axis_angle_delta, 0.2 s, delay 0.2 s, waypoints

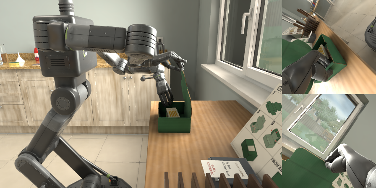R 501 20 1053, 76 -2 -65, 65 -3 76, 0, tips 14 42 124, 21 51 126, 4 52 126, -12 47 122, -28 90 109. L 441 153 824, 32 -1 -95, 4 100 0, 3, tips 15 -37 123, 21 -55 125, 4 -55 125, -13 -56 121, -28 -52 109. Base. Camera 373 -920 1216, -6 95 -29, 100 6 -3

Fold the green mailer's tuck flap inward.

right position: -2.6 0.1 -5.1; rotation: -0.08 -1.00 0.00 13.8; thumb: 0.1 0.6 -0.2; index: -0.1 -0.8 -0.2; middle: 0.0 -0.5 -0.2; ring: 0.0 0.0 0.0; little: 0.0 0.0 0.0
left position: -0.1 0.0 -0.9; rotation: -0.08 0.94 0.34 0.6; gripper: 0.0; thumb: 0.7 -3.9 -2.2; index: -0.2 2.4 -1.2; middle: 0.1 1.3 -0.6; ring: 0.1 0.4 -0.2; little: 0.0 0.0 0.0
base: 0.0 0.0 0.0
